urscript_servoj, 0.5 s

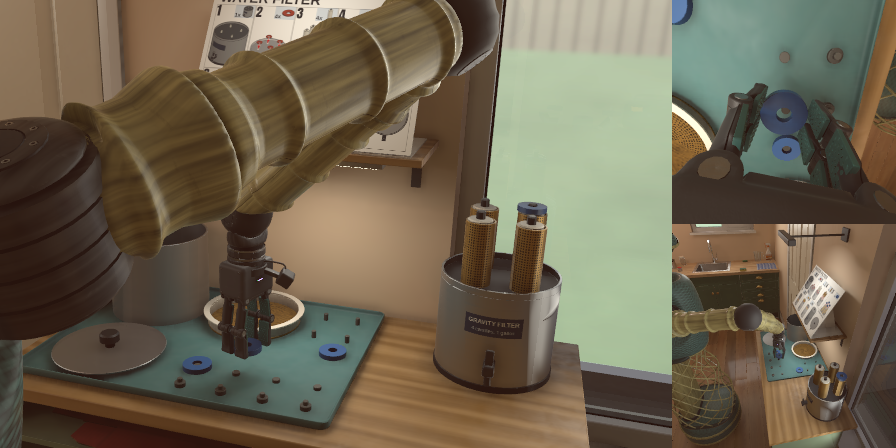R joints 110 24 44 108 -81 -49 -5, 681 -72 77, 0 0 -100, -97 22 0, 48. Torso joints 729. Base. Camera -293 -593 631, 89 33 -30, 36 -93 3
servoj([1.9171, 0.4246, 0.7631, 1.8772, -1.4147, -0.8604, -0.0809])
rq_move(146)
set_torso([0.729])
set_base([0.000, 0.000, 0.0000])

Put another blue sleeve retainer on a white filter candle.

servoj([2.0478, 0.6094, 0.7540, 1.9135, -1.3249, -0.9669, -0.2788])
rq_move(170)
set_base([0.000, 0.000, 0.0003])
